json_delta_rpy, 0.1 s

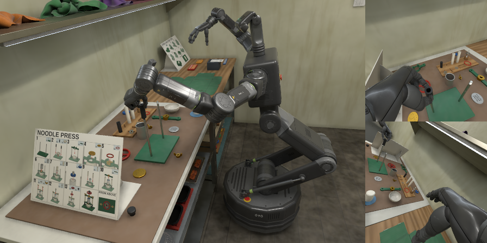R 439 -237 385, 22 19 -96, 71 64 29, 96, tips 15 -12 123, 21 106 124, 4 106 125, -13 107 122, -28 104 102. L 513 536 293, 0 -46 -89, -100 0 0, 8, tips 15 -31 124, 15 -61 125, 7 -45 62, -10 -42 56, -22 -42 51. Base. Camera 6 1407 736, 31 -82 -48, -95 -30 -10

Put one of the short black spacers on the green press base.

{"right": {"position": {"x": -0.1, "y": -0.4, "z": -0.1}}, "left": {"position": {"x": 0.0, "y": -0.1, "z": -12.0}, "grip": 0.00}}
